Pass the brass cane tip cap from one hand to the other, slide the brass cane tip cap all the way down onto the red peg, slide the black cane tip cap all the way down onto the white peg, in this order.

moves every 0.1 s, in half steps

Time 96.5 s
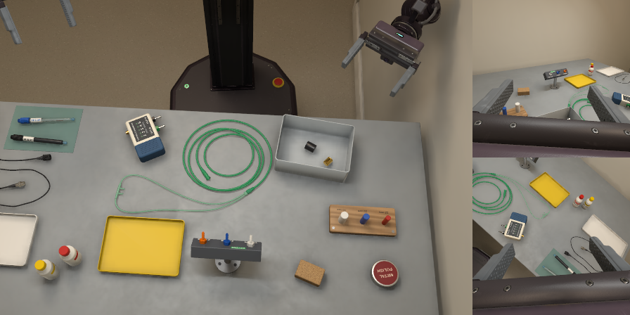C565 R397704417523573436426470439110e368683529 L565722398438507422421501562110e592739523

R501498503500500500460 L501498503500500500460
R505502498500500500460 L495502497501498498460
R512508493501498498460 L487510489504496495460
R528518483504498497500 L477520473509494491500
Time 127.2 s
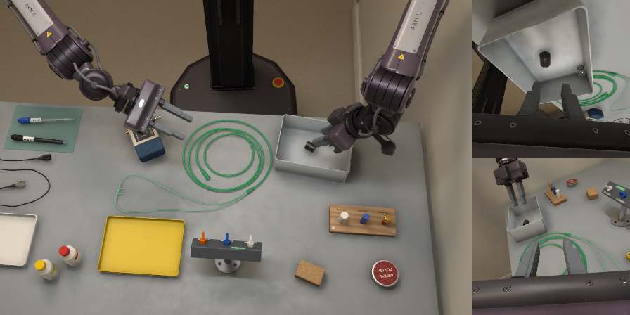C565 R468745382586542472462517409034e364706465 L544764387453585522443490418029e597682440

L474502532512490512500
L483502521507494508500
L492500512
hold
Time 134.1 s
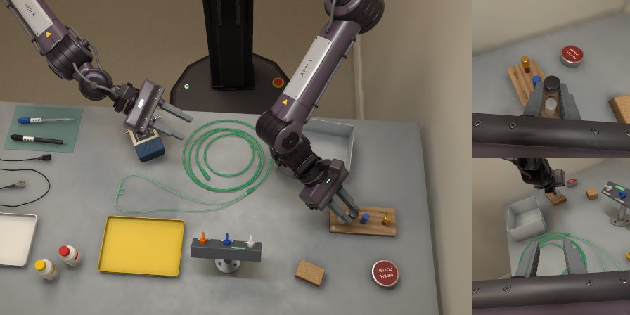C565 R468746382586542471462517409034e364706465 L561770338565558451439500420021e554687420

L486504511
L486508511
L488512510
L494514508
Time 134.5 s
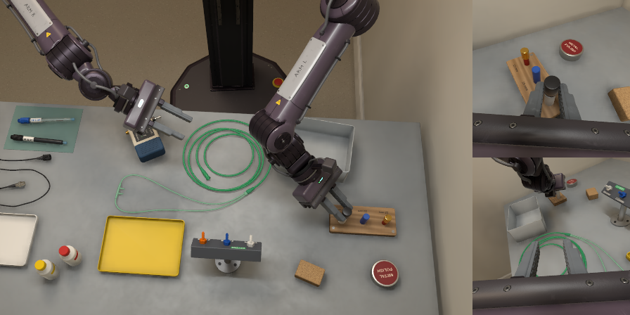C565 R467746382586542471462517409034e364706465 L557772340565558451439501420021e552688419

L500516504
L503518504
L501520503
L501520503
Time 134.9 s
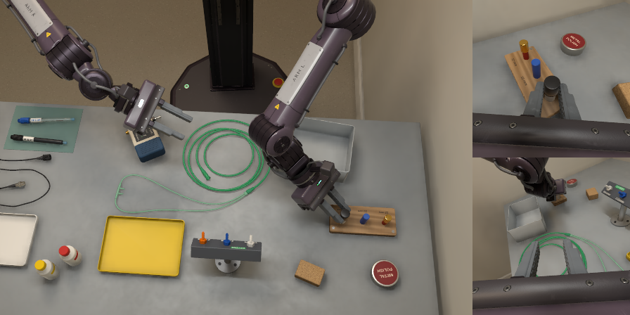C565 R468746382586542471461517409034e364706465 L557777340565558451440501420021e551691419

L501518503
L503512504e499522502
L503508504e504518502
L504504502e502512501
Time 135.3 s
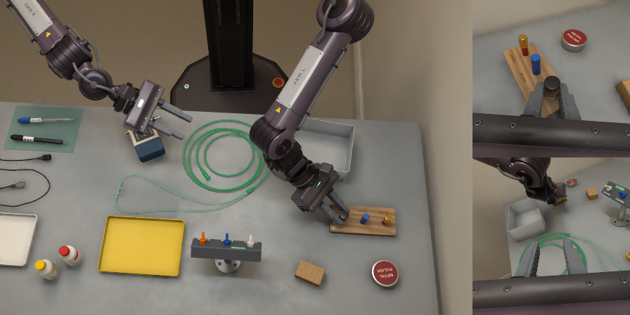C565 R467745382586542471461517409034e364706465 L557779340565557451439500420021e551694420

hold
hold
hold
L501506503499500502514
hold
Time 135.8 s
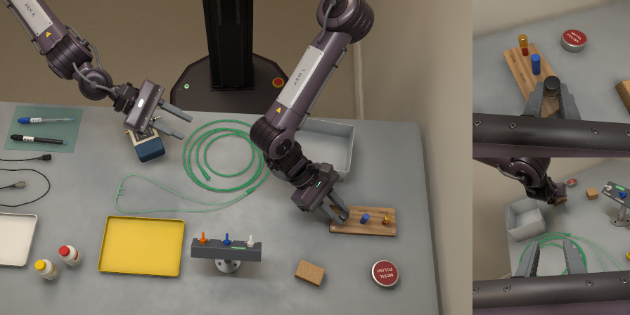C565 R467746382586542471462517409034e365706465 L557779340565557450439500420021e551695420

hold
hold
L504496502500500500500
hold
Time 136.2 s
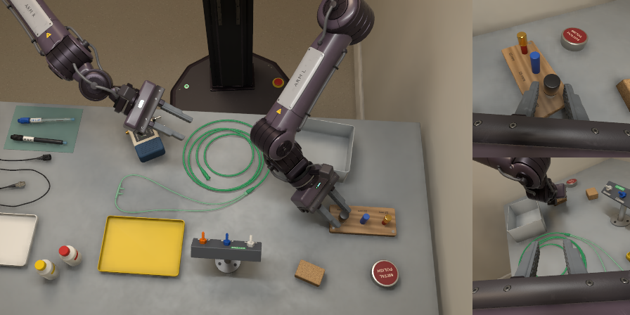C565 R468746382586542472462517409034e364706465 L557780340565557450439500420035e551695420

hold
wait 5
L503498504
hold
hold
